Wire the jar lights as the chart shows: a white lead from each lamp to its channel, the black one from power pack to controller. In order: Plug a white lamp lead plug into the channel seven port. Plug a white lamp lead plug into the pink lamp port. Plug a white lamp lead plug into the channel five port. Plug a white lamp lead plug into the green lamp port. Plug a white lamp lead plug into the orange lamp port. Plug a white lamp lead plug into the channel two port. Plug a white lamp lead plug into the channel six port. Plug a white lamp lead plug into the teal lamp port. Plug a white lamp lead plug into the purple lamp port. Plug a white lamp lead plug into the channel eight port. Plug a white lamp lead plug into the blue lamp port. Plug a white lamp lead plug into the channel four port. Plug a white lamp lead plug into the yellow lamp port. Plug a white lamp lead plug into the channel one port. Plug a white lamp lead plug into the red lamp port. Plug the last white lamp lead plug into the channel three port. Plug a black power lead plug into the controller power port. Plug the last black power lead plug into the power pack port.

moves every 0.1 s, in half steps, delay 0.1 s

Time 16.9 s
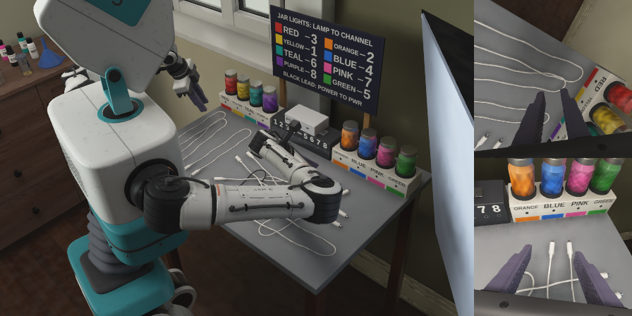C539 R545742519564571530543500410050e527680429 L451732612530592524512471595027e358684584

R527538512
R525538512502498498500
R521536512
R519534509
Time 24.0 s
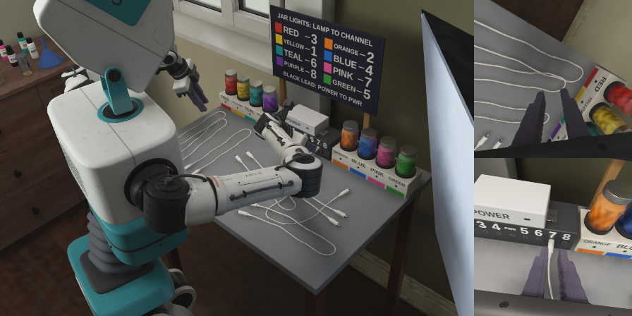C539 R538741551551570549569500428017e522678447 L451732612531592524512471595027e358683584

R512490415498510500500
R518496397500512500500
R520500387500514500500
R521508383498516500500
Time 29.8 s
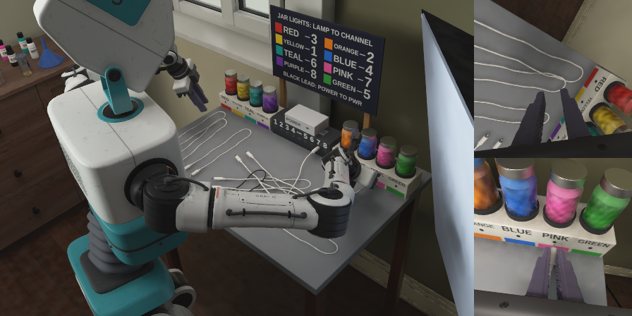C539 R580749518549571550572500430010e529675415 L451732612530592524512471595027e358683584

R509496509502500498500
R511494511
R515492513
R519490515502500496500
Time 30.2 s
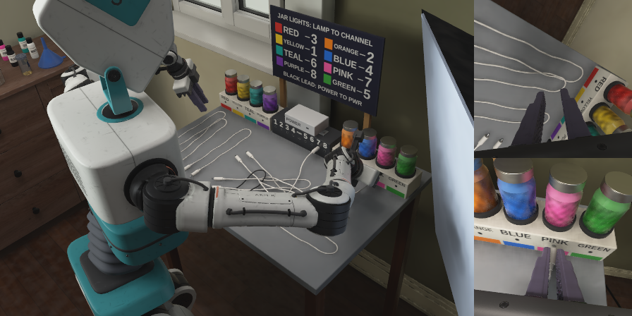C539 R581748519549571550572500430011e529675417 L451732612531592524512471595027e358683584

R519490515
hold
hold
hold
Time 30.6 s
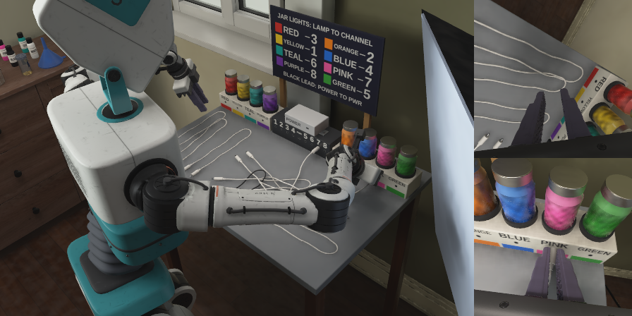C539 R582748520549572550572500430011e529674419 L451732612531592524512471595027e358683584

R508494507
R504498502502500498500
R500500500
R498502498500500500500
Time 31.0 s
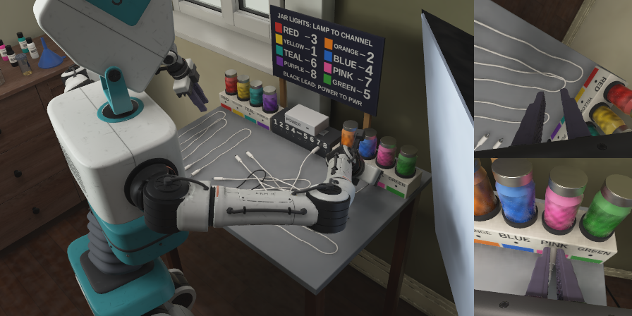C539 R582748520549571550572500430011e529675418 L451732612530592524512471595027e358683584

hold
R498502498
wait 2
R496502498500500500510
R496502498500500500506
hold
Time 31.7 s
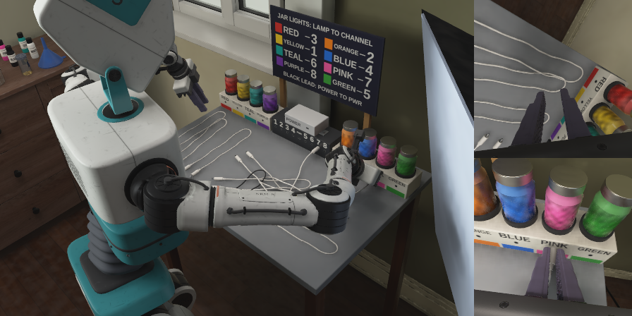C539 R582748520549571551572500430011e529675418 L451732612530592524512471595027e358683584

R500500498
hold
hold
hold
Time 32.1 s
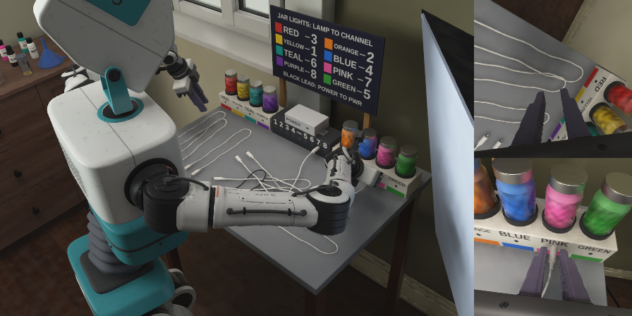C539 R582749520549571551572500430021e529675418 L451732612530592524512471595027e358683584

hold
hold
hold
R498496498
R494492496
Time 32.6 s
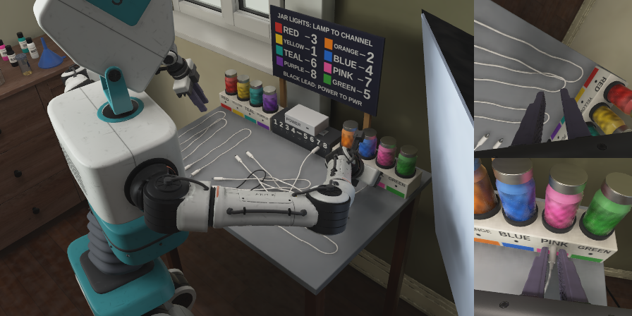C539 R582749520549571551572500430017e529675418 L451732612530592524512471595027e358683584

R489482487
R478470478
R472466476500506504500
R470472476498514506500
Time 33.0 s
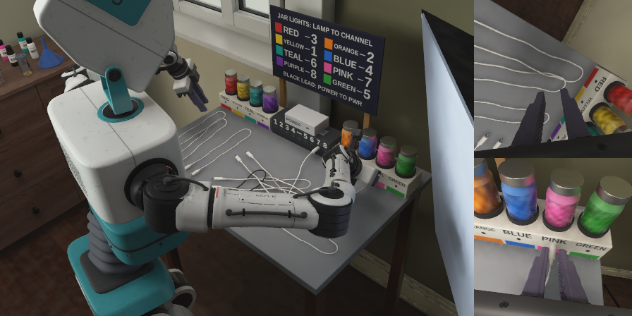C539 R578744516549571550571500430017e530672412 L451732612531592524512471595027e358683584

R464482477495528510500
R454490475493548516500
R444494472493568518500e502492560
R432498467491582515500
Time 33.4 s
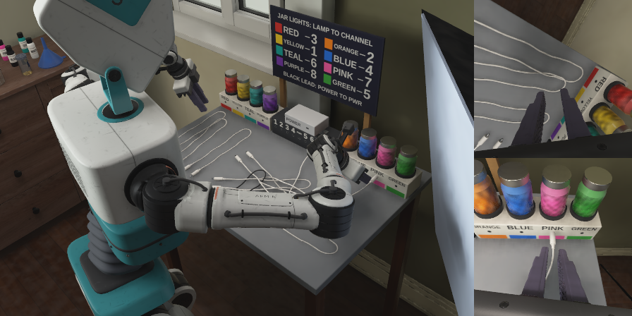C539 R569740510554577533549503413017e530670417 L451732612530592524512471595027e358683584

R427500462491588509500
R423504460492592503500
R421510460490592495500
R421512462491588489500e464510608
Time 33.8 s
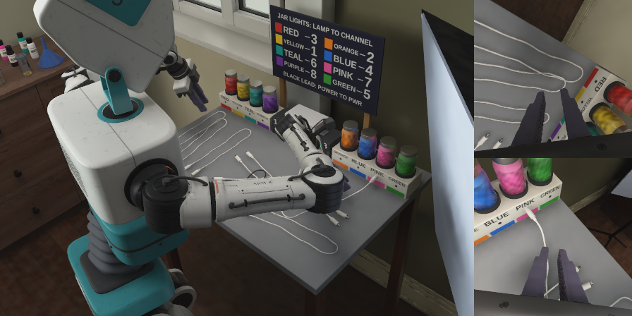C539 R554740502558581490484500401017e526674438 L451732612530592524512471595027e358684584

R426512466491578485500e463490598
R442508474491564481500e462488583
R457508483493544485500e467494562
R477504490497524492500e481494535
